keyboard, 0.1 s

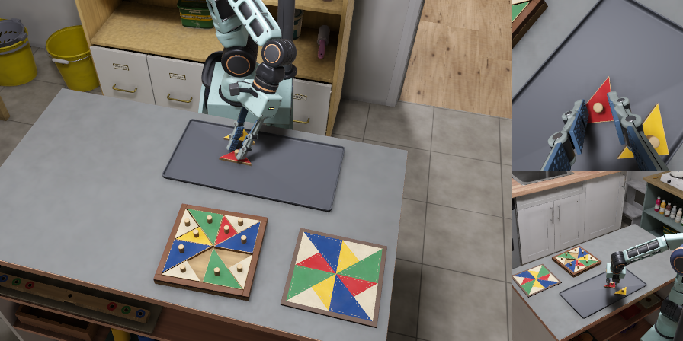R -56 1032 986, -38 88 -29, -61 0 79, 30. Camera 1074, -1 75 66, 100 1 0

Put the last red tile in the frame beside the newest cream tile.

> f1 x29
